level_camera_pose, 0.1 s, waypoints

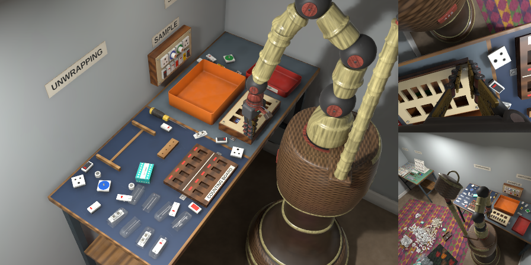R 221 1409 1253, 0 100 0, -74 0 -67, 16. Base. Camera 1474, 0 75 66, 100 0 0
R555852563500600500426500433016 B500500500

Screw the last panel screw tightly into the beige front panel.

R556852563500600500508500400016
